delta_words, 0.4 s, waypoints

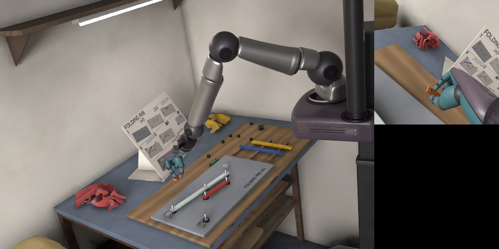R -193 820 1467, 0 100 0, -86 0 51, 5, tips 15 33 125, 15 61 125, 6 44 72, -10 40 64, -21 39 58. Base. Camera 1661, -7 38 92, 98 18 0

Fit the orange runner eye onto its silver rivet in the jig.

R right 14 up 8 near 44 ccw 29 close 4t500503500i500498500m500500500r500500500l500500500 B500500500
